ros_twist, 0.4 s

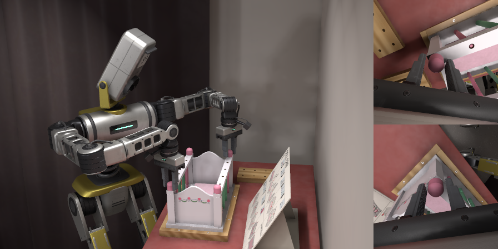R 339 52 192, 0 1 -100, -98 -20 0, 36. L 243 411 192, 1 0 -100, 11 -99 0, 36. Base. Camera 1654 -784 951, -78 54 -32, 58 81 -3

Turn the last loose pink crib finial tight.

right_twist: {linear: {x: 0.000, y: 0.000, z: 0.000}, angular: {x: 0.00, y: -0.02, z: 2.08}}
right_gripper: {position: 0.036}
left_twist: {linear: {x: 0.000, y: -0.002, z: 0.000}, angular: {x: -0.01, y: -0.01, z: 2.11}}
left_gripper: {position: 0.036}
cmd_vel: {linear: {x: 0.000, y: 0.000}, angular: {z: 0.000}}
